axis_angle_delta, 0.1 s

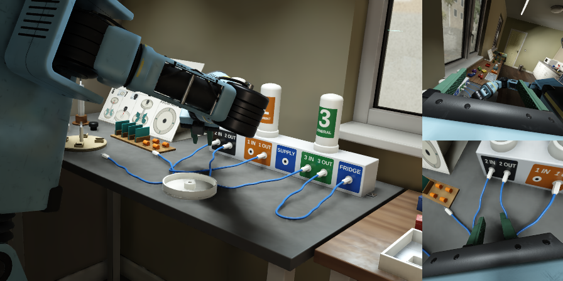R 587 -136 90, 54 26 -80, 40 -91 -2, 33. L 431 50 578, 7 -99 -7, -100 -8 3, 110. Camera -562 -910 467, 81 52 -26, 56 -83 6

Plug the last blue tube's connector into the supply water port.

right position: -1.5 5.4 -0.6; rotation: 0.07 -0.14 0.99 7.1
left position: 0.0 0.0 0.0
